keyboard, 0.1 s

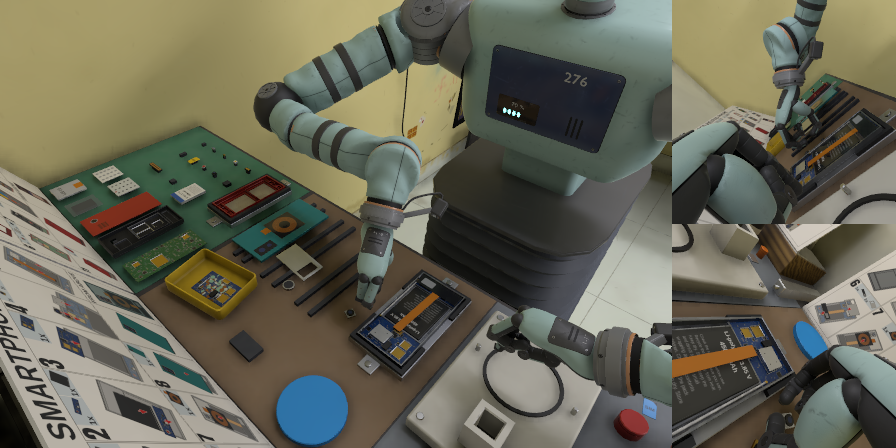R 59 512 434, -2 100 -5, -37 -5 -93, 4, tips 15 27 90, 15 51 92, 6 36 62. L 206 456 310, -34 90 29, 75 44 -49, 0, tips 18 -37 67, 15 -40 105, 5 -37 62. Base. Camera 537, 0 64 77, 100 -1 0

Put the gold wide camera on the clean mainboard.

R> a1 f2 w7 q2 x1 index 0 -3 -1
